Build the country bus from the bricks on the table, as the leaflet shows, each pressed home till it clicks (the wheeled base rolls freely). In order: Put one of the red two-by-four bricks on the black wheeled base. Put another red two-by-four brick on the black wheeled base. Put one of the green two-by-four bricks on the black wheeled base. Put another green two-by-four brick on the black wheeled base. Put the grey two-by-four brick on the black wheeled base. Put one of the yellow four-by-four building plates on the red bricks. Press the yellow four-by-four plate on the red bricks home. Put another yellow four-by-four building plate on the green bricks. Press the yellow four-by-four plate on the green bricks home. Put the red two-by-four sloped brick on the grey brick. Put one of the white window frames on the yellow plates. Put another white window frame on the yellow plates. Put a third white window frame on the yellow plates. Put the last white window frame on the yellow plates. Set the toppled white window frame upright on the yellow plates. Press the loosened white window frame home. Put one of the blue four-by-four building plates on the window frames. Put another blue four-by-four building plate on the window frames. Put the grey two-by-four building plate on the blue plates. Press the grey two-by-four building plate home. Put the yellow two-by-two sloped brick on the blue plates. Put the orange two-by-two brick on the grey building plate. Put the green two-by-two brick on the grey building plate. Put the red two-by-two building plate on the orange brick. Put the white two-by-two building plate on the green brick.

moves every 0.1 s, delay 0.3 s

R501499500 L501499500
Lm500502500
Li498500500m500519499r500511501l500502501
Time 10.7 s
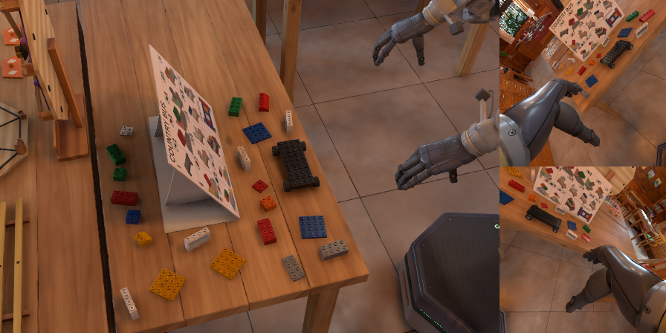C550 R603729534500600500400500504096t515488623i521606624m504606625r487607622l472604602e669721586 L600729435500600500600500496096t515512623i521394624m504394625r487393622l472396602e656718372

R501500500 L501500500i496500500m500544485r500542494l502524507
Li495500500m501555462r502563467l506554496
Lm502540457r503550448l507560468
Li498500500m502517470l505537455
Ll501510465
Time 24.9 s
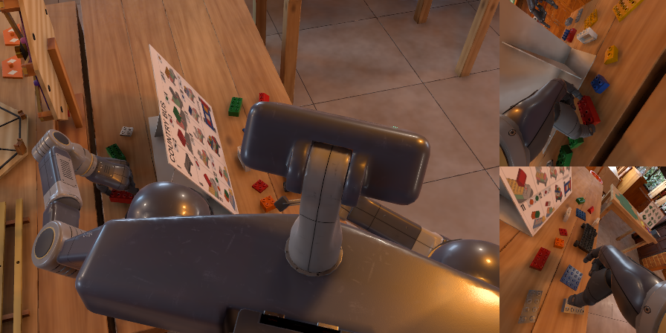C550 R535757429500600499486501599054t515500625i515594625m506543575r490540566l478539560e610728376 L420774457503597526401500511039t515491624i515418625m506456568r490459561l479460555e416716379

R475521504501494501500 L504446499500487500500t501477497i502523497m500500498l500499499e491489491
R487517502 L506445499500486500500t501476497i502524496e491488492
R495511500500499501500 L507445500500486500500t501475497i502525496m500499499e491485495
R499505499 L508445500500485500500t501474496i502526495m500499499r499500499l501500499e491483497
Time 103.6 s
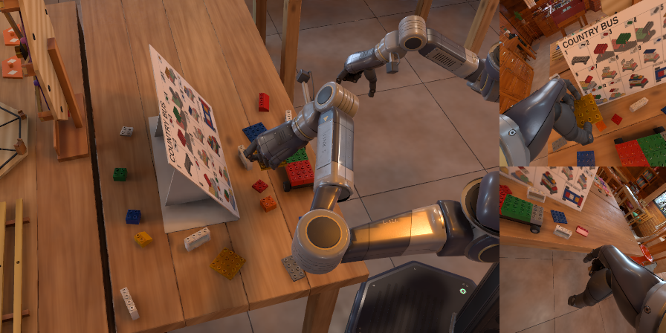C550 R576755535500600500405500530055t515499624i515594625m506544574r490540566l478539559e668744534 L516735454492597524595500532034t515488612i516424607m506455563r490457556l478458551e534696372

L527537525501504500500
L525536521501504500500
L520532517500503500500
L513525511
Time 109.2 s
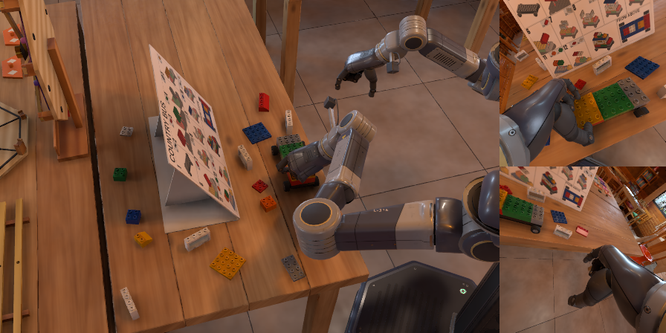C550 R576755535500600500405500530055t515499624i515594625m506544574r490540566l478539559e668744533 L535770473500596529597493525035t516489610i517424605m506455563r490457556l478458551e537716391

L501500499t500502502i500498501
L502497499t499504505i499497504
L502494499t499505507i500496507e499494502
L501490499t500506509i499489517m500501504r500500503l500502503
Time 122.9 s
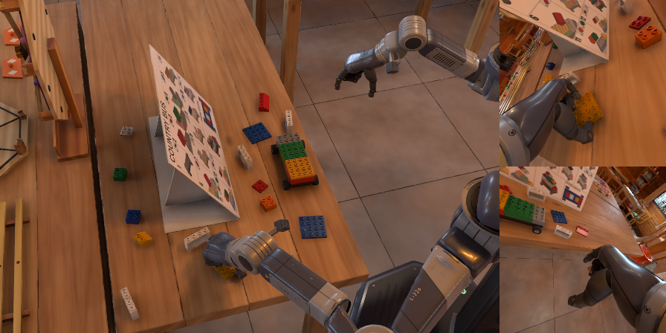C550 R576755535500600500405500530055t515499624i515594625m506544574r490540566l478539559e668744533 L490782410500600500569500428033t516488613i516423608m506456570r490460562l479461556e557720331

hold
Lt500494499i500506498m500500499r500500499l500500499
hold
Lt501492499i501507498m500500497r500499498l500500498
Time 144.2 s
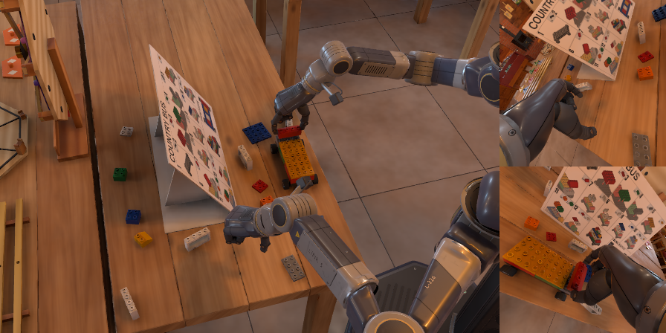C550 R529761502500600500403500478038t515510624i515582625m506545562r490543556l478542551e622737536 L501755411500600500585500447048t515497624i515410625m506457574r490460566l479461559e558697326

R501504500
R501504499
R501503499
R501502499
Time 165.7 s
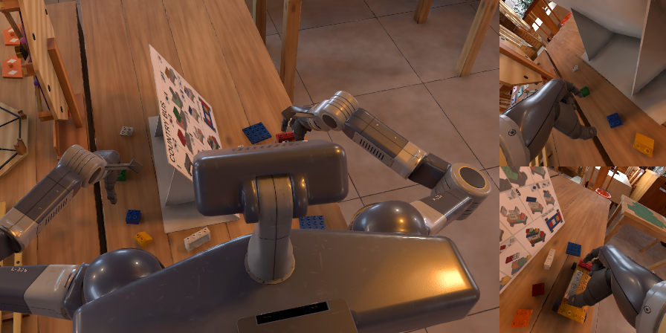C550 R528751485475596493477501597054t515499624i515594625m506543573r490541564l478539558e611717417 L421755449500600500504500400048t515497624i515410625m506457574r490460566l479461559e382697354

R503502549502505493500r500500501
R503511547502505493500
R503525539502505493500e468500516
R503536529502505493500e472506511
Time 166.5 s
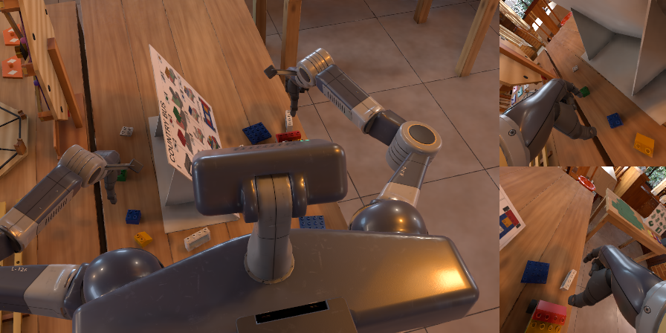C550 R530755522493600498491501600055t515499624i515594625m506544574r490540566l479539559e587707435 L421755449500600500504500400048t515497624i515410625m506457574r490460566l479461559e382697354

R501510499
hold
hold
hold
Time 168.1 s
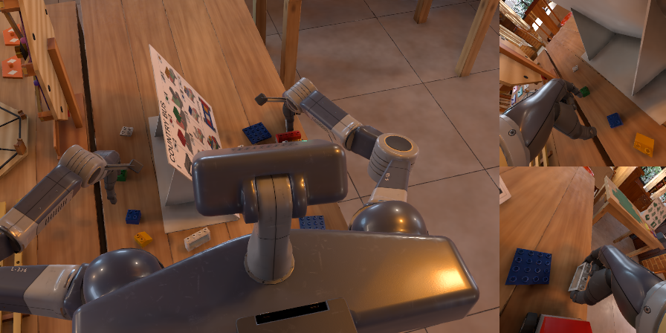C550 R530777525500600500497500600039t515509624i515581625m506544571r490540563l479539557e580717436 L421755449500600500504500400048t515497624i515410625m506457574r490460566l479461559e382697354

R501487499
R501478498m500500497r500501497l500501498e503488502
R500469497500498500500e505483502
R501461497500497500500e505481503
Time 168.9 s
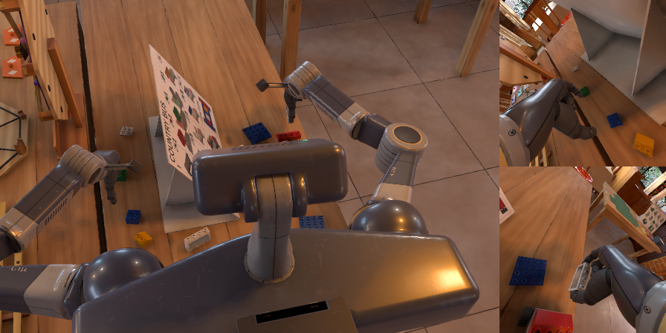C550 R531761524500600500494500600039t515509624i516581625m506544564r490541557l478541552e583710436 L421755449500600500504500400048t515497624i515410625m506457574r490460566l479461559e382697354

R506460473499496500500e519485493
R508471464500496501500e528488488
R510488457500497501500
R511502453499497500500
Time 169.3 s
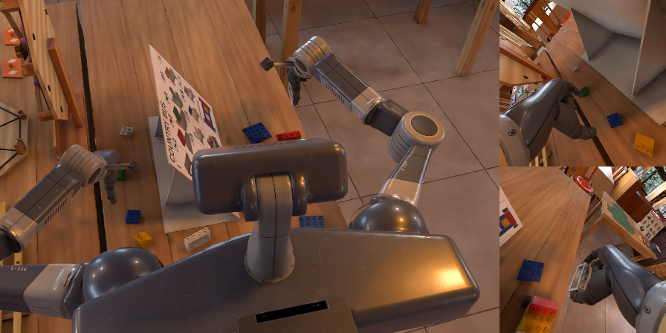C550 R532740518500600500488500599039t515509624i516581625m506545563r490542556l478542551e588701435 L421755449500600500504500400048t515497624i515410625m506457574r490460566l479461559e382697354

R510514453499496500500
R509521455499496500500e528513478
R508523462499496500500
R507523470499497500500
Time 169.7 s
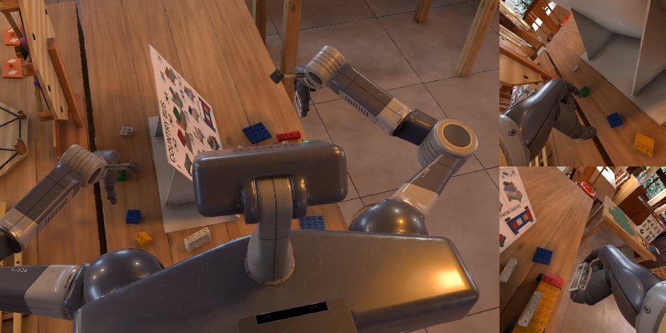C550 R536737500500600501483499599039t515509624i516581625m506545563r490542556l478542551e602699428 L421755449500600500504500400048t515497624i515410625m506457574r490460566l479461559e382697354

R504521481499498500500
R501516491500498500500
R500508497
hold
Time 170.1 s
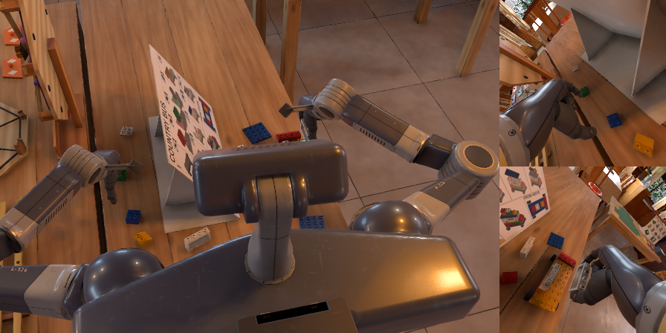C550 R539747485500600500478500598039t515509624i516581625m506545563r490542556l478542551e612705419 L421755449500600500504500400048t515497624i515410625m506457574r490460566l479461559e382697354

hold
R501501500500501501500t503528496i502473495r500501500
R501505500500502501500
R500511499
R500517499e498506500
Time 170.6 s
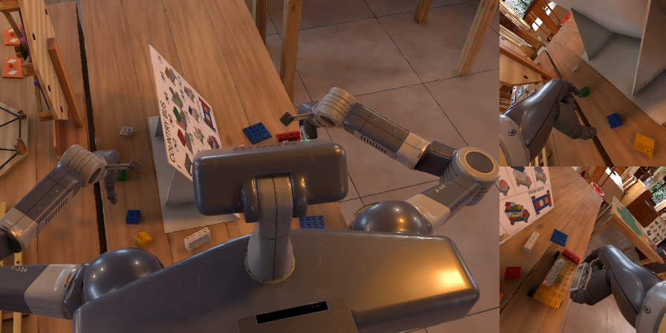C550 R539750484500600500477500597039t515509624i516581625m506545563r490542556l478542551e613708418 L421755449500600500504500400048t515497624i515410625m506457574r490460566l479461559e382697354

R500520499
R501518499
R500513499
R501507499
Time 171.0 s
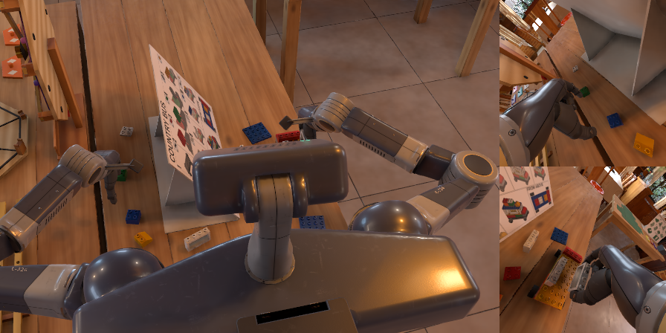C550 R539755484499600500478500598039t516509625i515581625m506545563r490543556l478542551e613710417 L421755449500600500504500400048t515497624i515410625m506457574r490460566l479461559e382697354

R500503499
R500501499
R500502499
R501503499
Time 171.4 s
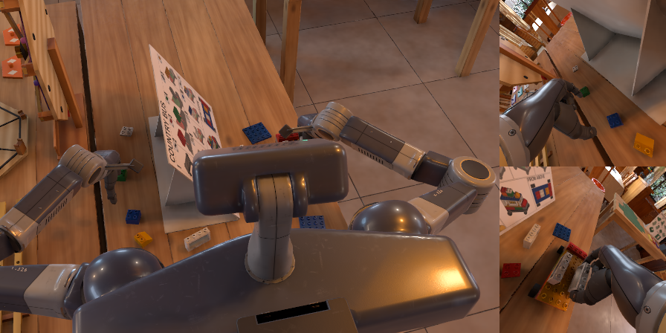C550 R539761484499600500478500598039t516509625i515581625m506545563r490543556l478542551e613713416 L421755449500600500504500400048t515497624i515410625m506457574r490460566l479461559e382697354

R501506499
R501508499
R501510499500501500500
R502511500
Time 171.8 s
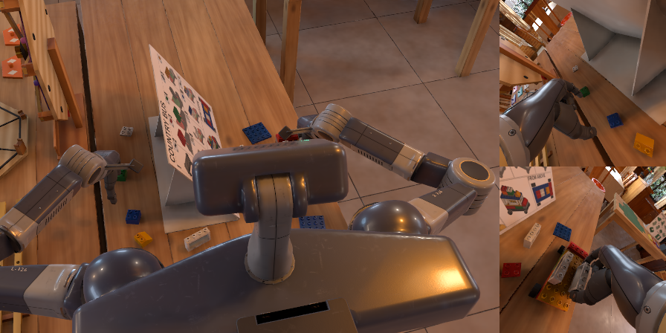C550 R539761484499600501478499598039t516509625i515581625m506545563r490543556l478542551e613714416 L421755449500600500504500400048t515497624i515410625m506457574r490460566l479461559e382697354

R502509499499500499500
R501509498498500499500
hold
hold
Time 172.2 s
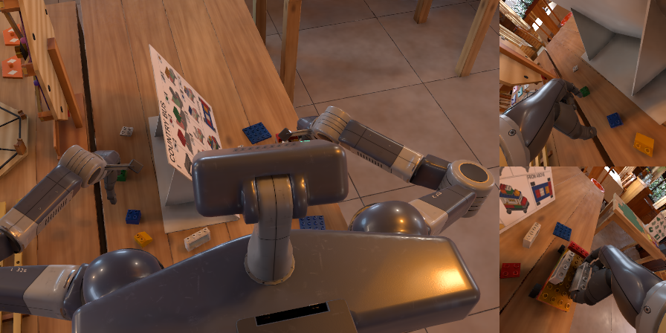C550 R539763484499600502479498598039t514509624i515581625m506545563r490543556l478542551e612715416 L421755449500600500504500400048t515497624i515410625m506457574r490460566l479461559e383697354

hold
hold
R501504498t501518498i501482498
R501501498t500504500i500496500
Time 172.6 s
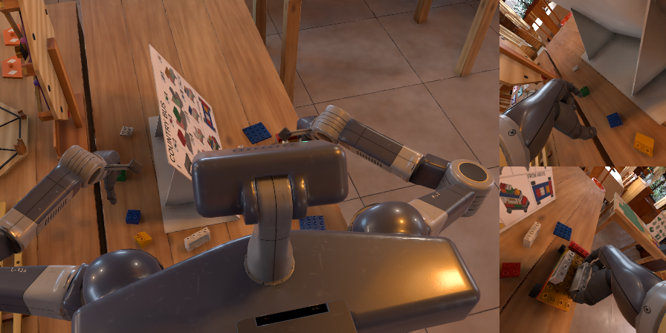C550 R539763484499600501479499598039t514509624i515581625m506545563r490543556l478542551e612715416 L421755449500600500504500400048t515497624i515410625m506457574r490460566l479461559e383697354

R501500499t500499500i500501500
Rt500498500i500503500
Rt500497500i500503500
R501499498t500495500i500506500m500500501r500499501l500500501
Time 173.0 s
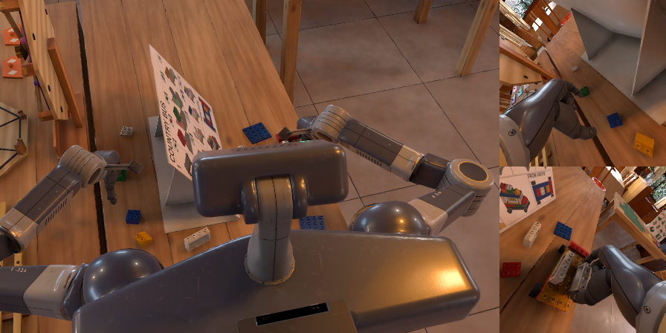C550 R539763484500600500479500598040t514508624i515582625m506545563r490543556l478542551e612715416 L421755449500600500504500400048t515497624i515410625m506457574r490460566l479461559e383697354

R501496499t500492500i500510500m500499505r500498503e500494502
R500493499t500494500m500500506r500497504l501498505
R500487499t501497500m500500506r500499506l500499503
R499481499m500500506l501497504
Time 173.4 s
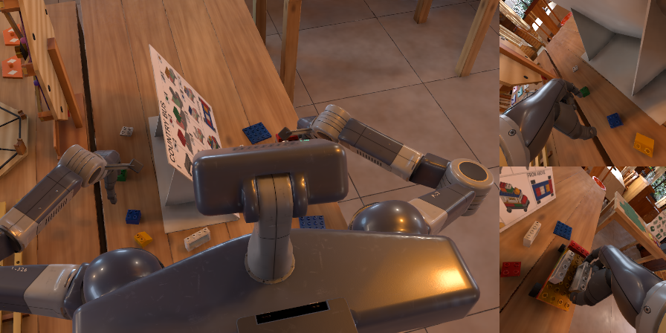C550 R539763484500600500479500598046t514505624i515586625m506545563r490543556l478542551e612715416 L421755449500600500504500400048t515497624i515410625m506457574r490460566l479461559e382697354

R494473500m500499505r500500504l501498503
R486469502500499500500l501499503
R472473504500497500500r500500502e481482521
R460481506500495500500m500500501e472483526
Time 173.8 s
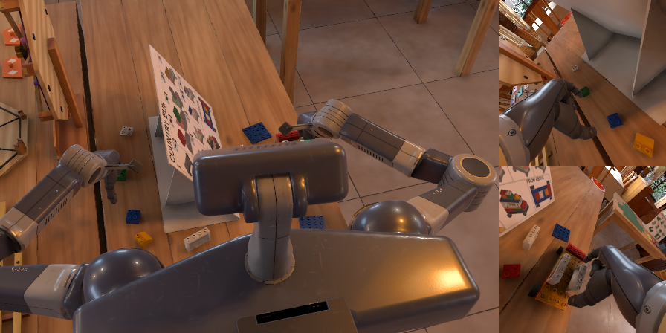C550 R539758484500600500479500598056t515499624i515594625m506544571r490541563l478540556e613712417 L421755449500600500504500400048t515497624i515410625m506457574r490460566l479461559e382697354

R453488506500494500500r500500501l500501501
R452494506500494500500
R453503507500494500500
R456513507501494500500e464504517
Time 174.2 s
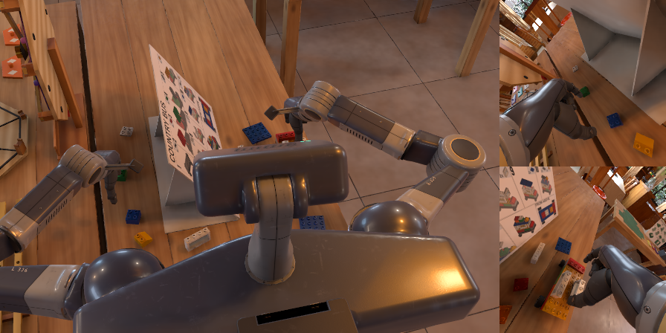C550 R527746486500600500475500597055t515499624i515594625m506544574r490540565l479539559e605704425 L421755449500600500504500400048t515497624i515410625m506457574r490460566l479461559e382697354

R465526504501495500500e471511511
R475536503501495501500e481517505
R486539502501494501500
R495536500501495501500
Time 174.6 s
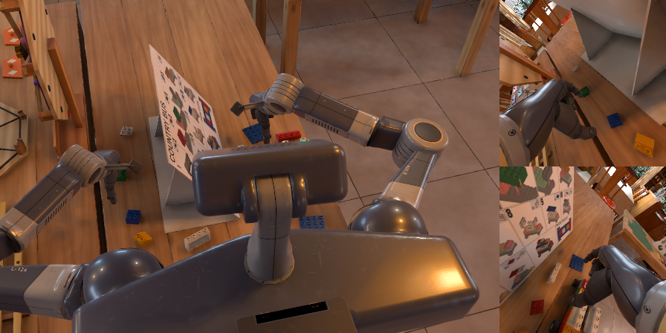C550 R507748490500600499466501594055t515499624i515594625m506544574r490540566l479539559e589704435 L421755449500600500504500400048t515497624i515410625m506457574r490460566l479461559e382697354

R500527499501496500500
R501517499
R501509499
R500503499500500501500
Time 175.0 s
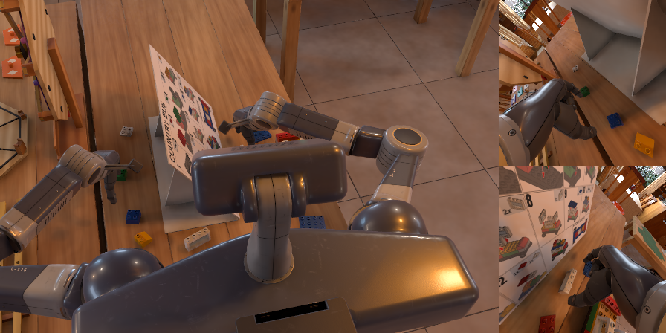C550 R499765491500600500458500591055t515499624i515594625m506544574r490540566l479539559e583714435 L421755449500600500504500400048t515497624i515410625m506457574r490460566l479461559e382697354

hold
hold
hold
hold
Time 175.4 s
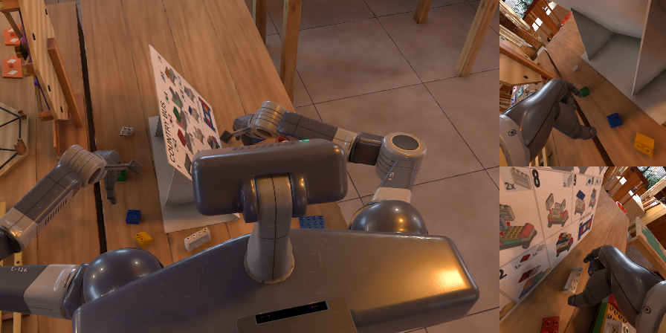C550 R499769491500600500457500590055t515499624i515594625m506544574r490540566l479539559e583715435 L421755449500600500504500400048t515497624i515410625m506457574r490460566l479461559e382697354

R501510499t500508500i501491500
R501521498t500512500i501487500e497507499
R501521498t500512500i500487500e497507499
R501513499500501500500t500511500i500494500
R501507499t500503500i500495500
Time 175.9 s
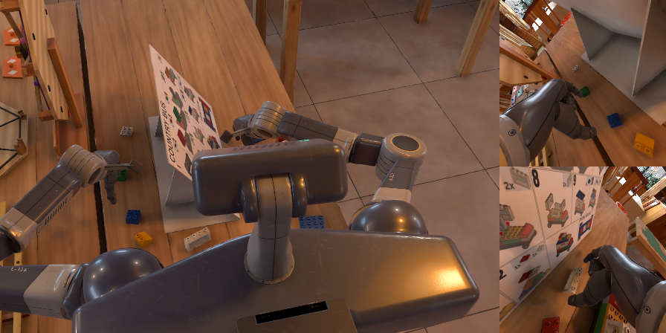C550 R499770491500600500457500590052t515501624i515592625m506544574r490540566l479539559e583716435 L421755449500600500504500400048t515497624i515410625m506457574r490460566l479461559e382697354

R501504499t501513499i501486499m500500497r500500498l500500498
Rt501523498i502476497r500500497
Rt502526497i503474496m500500497r500500497l501500497
Rt502528496i503472495m500500497r500500497
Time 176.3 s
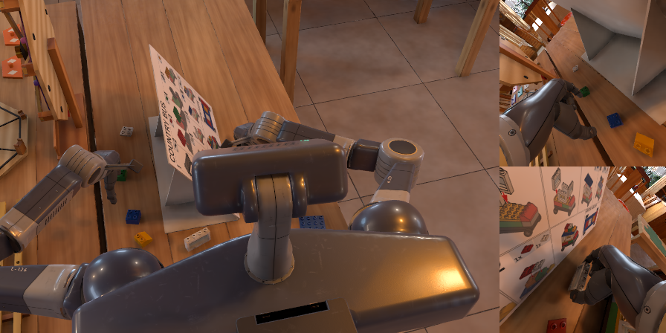C550 R499777490500600500458500591040t515509624i515584625m506544574r490540566l479539559e583718434 L421755449500600500504500400048t515497624i515410625m506457574r490460566l479461559e382697354

Rm500500497r500500497l501501498
R501499499m500500497r500500497l501501498
R501495499m500500497r500500497l500500498
R501488499500499500500m500500497l500500498
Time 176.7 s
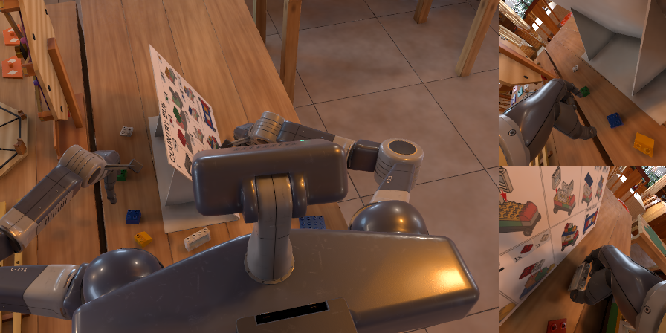C550 R499777491500600500458500591038t515509624i515582625m506544570r490540562l479539556e583719434 L421755449500600500504500400048t515497624i515410625m506457574r490460566l479461559e382697354

R500481498500497500500m500500497r500501497l500500498
R500474495500493500500
R501469492500489500500m500501498l500501498
R501466487500485500500e511482500
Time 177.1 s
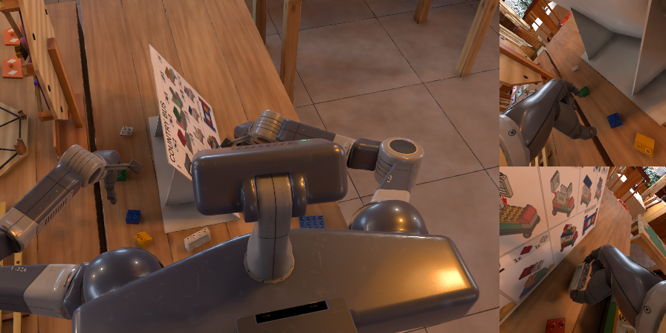C550 R499775491500600500457500590038t515509625i515582625m506544566r490540559l479540554e583718434 L421755449500600500504500400048t515497624i515410625m506457574r490460566l479461559e382697354

R501464481500482500500m500501498r500501499e513481499
R502464476500482500500e514485497
R503467473500482500500e513489496
R506470471500482500500r499501499l500501500e515491494
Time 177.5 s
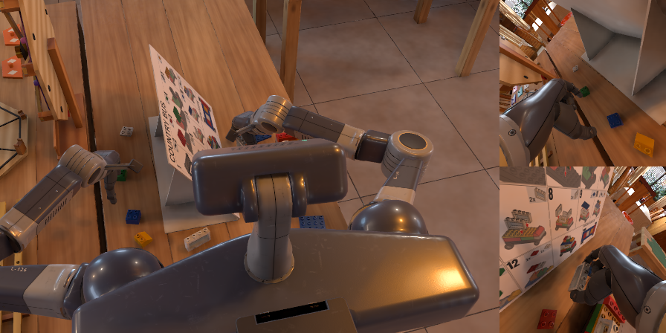C550 R499762487500600500444500583039t515509625i515582625m506545564r490541557l478541551e587712434 L421755449500600500504500400048t515497624i515410625m506457574r490460566l479461559e382697354

R510471469499482500500e518491492
R514473470499482500500
R519474472499481500500
R525477476499481500500
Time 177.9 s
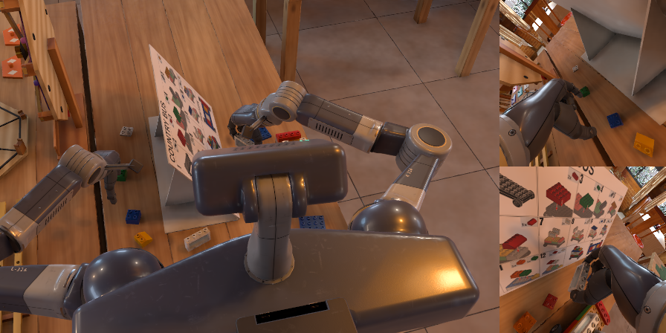C550 R500748476500600501423500564039t515509625i515582625m506545562r490542556l478541551e594706432 L421755449500600500504500400048t515497624i515410625m506457574r490460566l479461559e382697354

R532480482499482500500
R537485491499482500500
R540491499499482500500e517507485
R541500507499482500500e512508488
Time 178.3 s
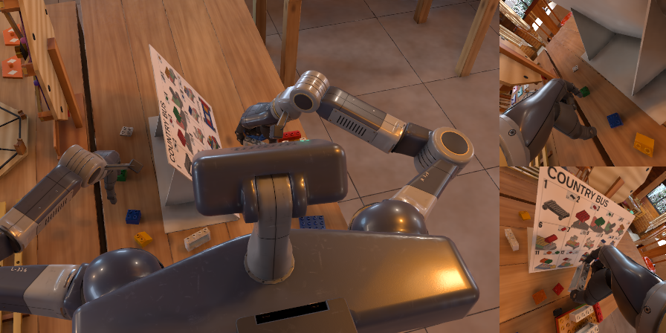C550 R508737464500600501408500540039t515509625i515582625m506545562r489543556l478542551e603704427 L421755449500600500504500400048t515497624i515410625m506457574r490460566l479461559e382697354

R539509512499482500500e505512493
R532520514500482500500e500514497
R524527513500482500500e496512501
R515529508500483499500
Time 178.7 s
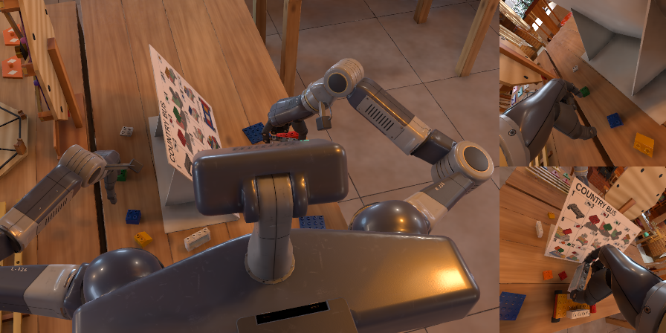C550 R525733463500600500401500514039t515509625i515582625m506545562r489543556l478542551e610707420 L421755449500600500504500400048t515497624i515410625m506457574r490460566l479461559e382697354

R508526504500485499500
R503521501500490499500
R501514500500494500500
R500507499
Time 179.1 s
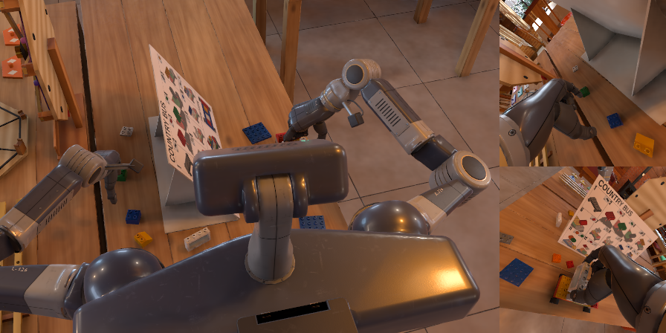C550 R535743469499600500401499487039t515509625i515582625m506545562r489543556l478542551e609713420 L421755449500600500504500400048t515497624i515410625m506457574r490460566l479461559e382697354

R501502499
hold
hold
R500500499501501500500
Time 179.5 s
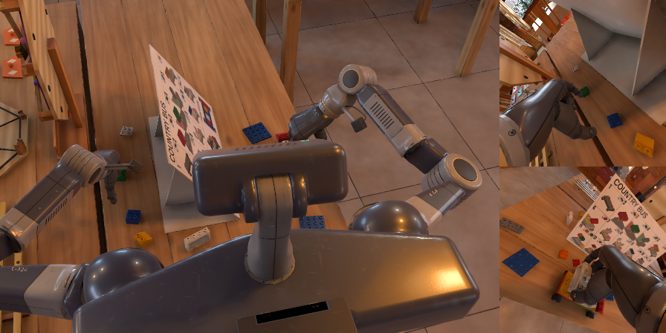C550 R536750469499600500403499477039t515509625i515582625m506545562r489543556l478542551e607716421 L421755449500600500504500400048t515497624i515410625m506457574r490460566l479461559e382697354

R500503499501502499500
R500510499
R500517498
R500520499
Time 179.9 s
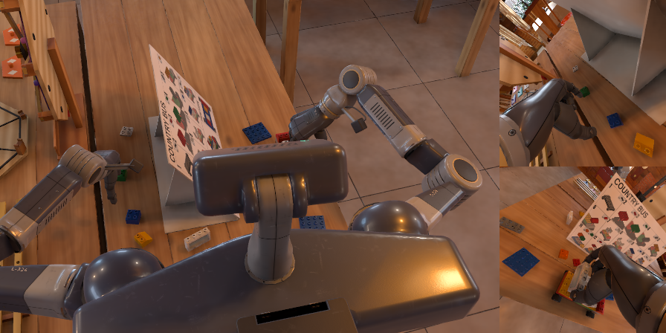C550 R536750469499600500403499477039t515509625i515582625m506545562r489543556l478542551e607717420 L421755449500600500504500400048t515497624i515410625m506457574r490460566l479461559e382697354

R500518499e499508497
R500513499e500504498
R501506499
R501502499
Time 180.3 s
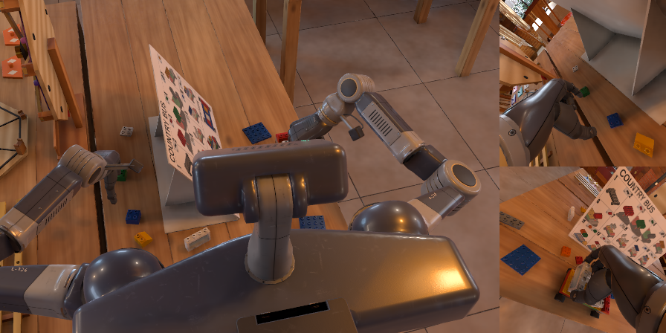C550 R536757469500600500402500478039t515509625i515582625m506545562r489543556l478542551e607720419 L421755449500600500504500400048t515497624i515410625m506457574r490460566l479461559e382697354

R500501499
R500503499
R500504499
R500505499500500501500
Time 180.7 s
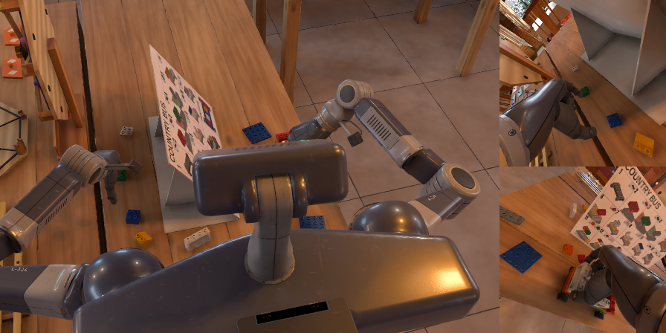C550 R536760469500600500402500478039t515509625i515582625m506545562r489543556l478542551e607721418 L421755449500600500504500400048t515497624i515410625m506457574r490460566l479461559e382697354

R501506499
R501507499
R500508500
R500507500
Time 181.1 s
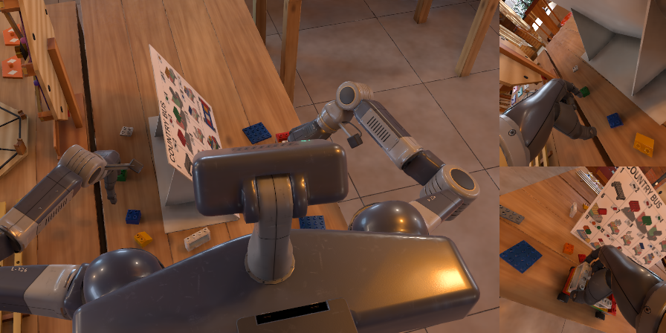C550 R536762469500600501402500478039t515509625i515582625m506545562r489543556l478542551e607722418 L421755449500600500504500400048t515497624i515410625m506457574r490460566l479461559e382697354

R501505499500500498500
R501502498
R501499499
hold
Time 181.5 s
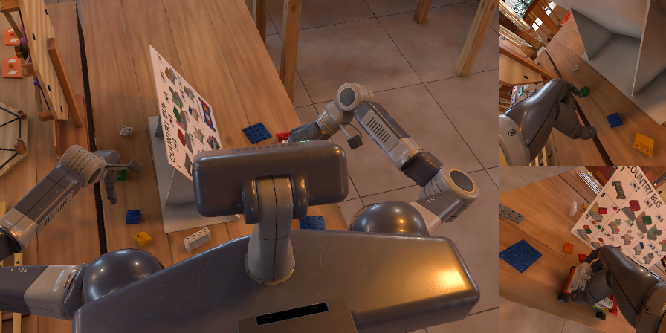C550 R536762469499600501402499479039t515509624i515581625m506545562r489543556l478542551e607723418 L421755449500600500504500400048t515497624i515410625m506457574r490460566l479461559e383697354

Rt503528496i502473495
hold
hold
hold
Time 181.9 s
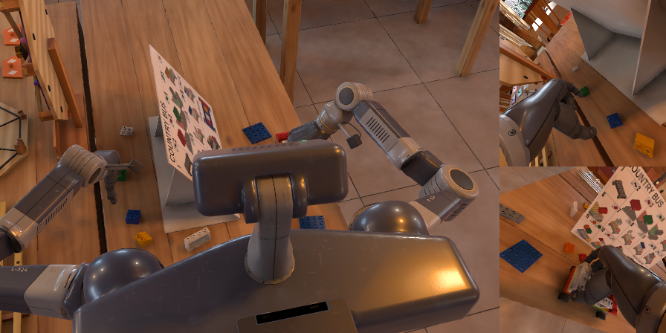C550 R536762469501600501402501478039t515509625i515582625m506545562r489543556l478542551e607723418 L421755449500600500504500400048t515497624i515410625m506457574r490460566l479461559e383697354

hold
Rt502514499i501486499
Rt499500500i500499500
R500499499t500498500i500501500
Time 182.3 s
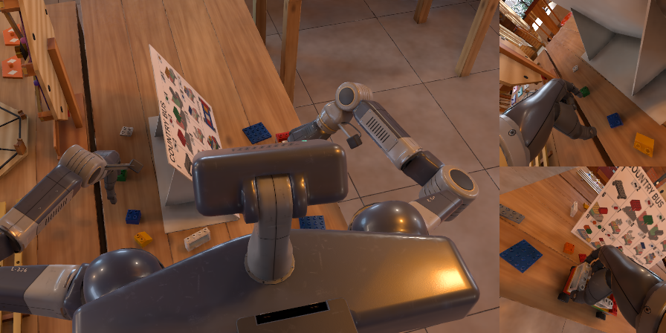C550 R536762469501600501402501478039t515509625i515582625m506545562r489543556l478542551e607723418 L421755449500600500504500400048t515497624i515410625m506457574r490460566l479461559e382697354

Rt500497500i500502500
Rt500497500i500503500
Rt500493500i500509500m500499503r500499502l500499501
Ri500510500m500499506r501497503l501498505
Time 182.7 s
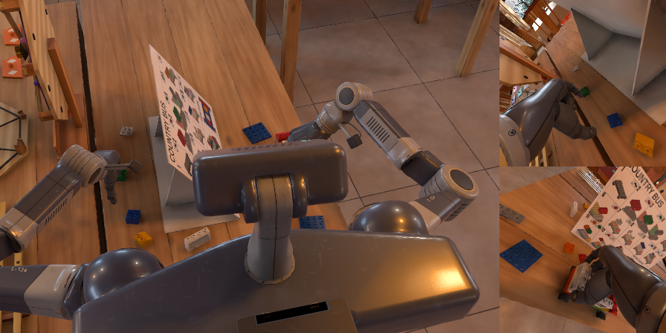C550 R536762469501600500402501478042t514507625i515583625m506545562r489543556l478542551e607722418 L421755449500600500504500400048t515497624i515410625m506457574r490460566l479461559e382697354

Rm500500507r500498506l500499503
Rt501498500m500500506r500499504l501499505
Rm500500505l501499504
Rm500499504r500500502
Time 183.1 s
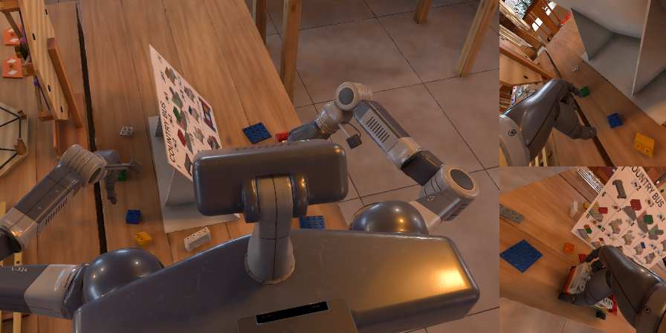C550 R536762469501600501402501479052t514501625i515592625m506544565r490541558l478541553e607722418 L421755449500600500504500400048t515497624i515410625m506457574r490460566l479461559e382697354

Rr500500502l500499502
Rr500500502
R501499499r500500502l500500501
R501498499r500500502
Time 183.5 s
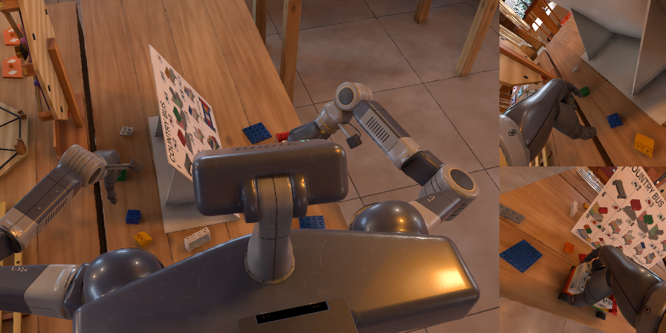C550 R536762469501600501402501479055t515499625i515595625m506544573r490540562l479539558e607722418 L421755449500600500504500400048t515497624i515410625m506457574r490460566l479461559e382697354

R500495499
R500490499
R500483499e501489504
R500474495
R499467487501499501500
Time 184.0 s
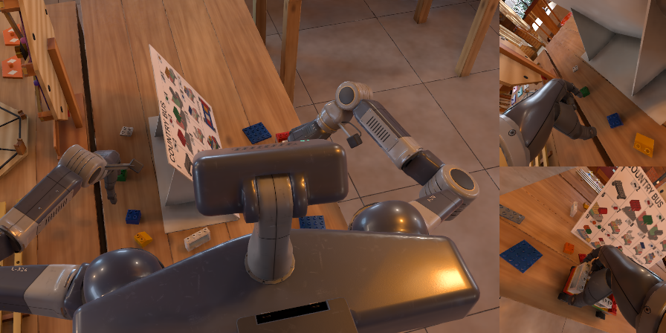C550 R536761469501600501402501479055t515499625i515595625m506543574r490540565l478539559e607722418 L421755449500600500504500400048t515497624i515410625m506457574r490460566l479461559e382697354

R495469474502498501500
R490477460503496501500e512496490
R485487452504494501500e511502488
R479495451505494502500e508506489
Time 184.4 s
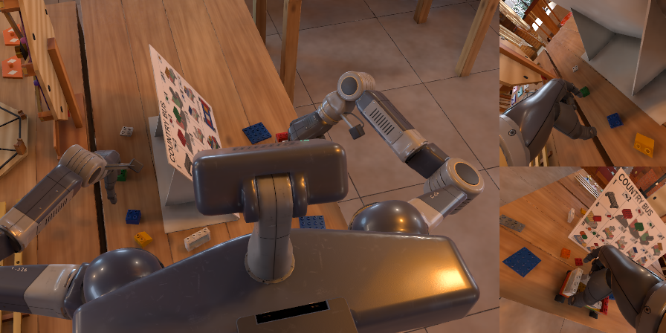C550 R536751467500600501402501478055t515499625i515595625m506543574r490540565l478539559e609717419 L421755449500600500504500400048t515497624i515410625m506457574r490460566l479461559e382697354

R474500453505494502500
R470504456505494502500
R465506460505494503500
R461507464505494503500e484505514
